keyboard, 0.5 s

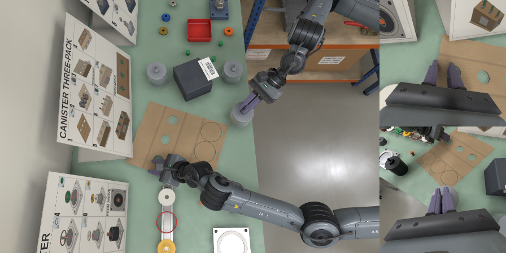R 205 831 348, -57 69 -44, -62 0 79, 8. L -99 935 168, -69 69 22, 30 0 95, 26. Base. Camera 954, 2 95 32, 100 -3 0

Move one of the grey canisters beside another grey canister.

R> d5 f19 w76 q5 x8 L> d44 r1 w6 q4 x26
